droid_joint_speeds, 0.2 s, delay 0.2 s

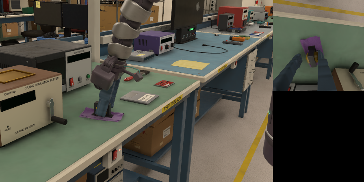R joints -9 23 -3 19 6 7 -6, 679 146 24, 25 7 -96, -27 96 0, 68. Torso joints 352. Camera 59 1024 450, 46 -83 -31, -87 -49 4

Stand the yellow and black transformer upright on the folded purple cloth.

[-0.01, -0.04, 0.00, 0.01, 0.01, 0.02, 0.01, 0.41, 0.000]
